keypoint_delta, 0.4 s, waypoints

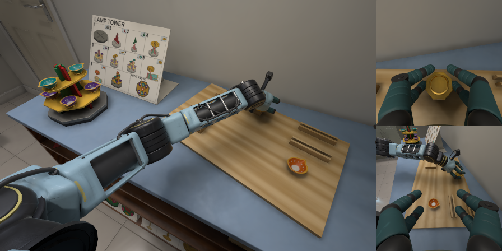R 403 258 263, -61 57 55, 67 0 74, 64, tips 19 -40 131, 19 40 131, -19 40 131, -19 -40 131. L 289 429 556, 53 58 62, 76 0 -65, 20, tips 19 21 129, 19 -16 128, -19 -31 131, -19 31 131. Base. Head 27 45. Camera 1295, 0 71 70, 100 0 0

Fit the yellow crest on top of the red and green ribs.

R500500500497500496503500503t500500500i500500500m500501500r500499500 L500456500496500504503500498t500500500i500500500m500517496r500483496 B500500500 E499500
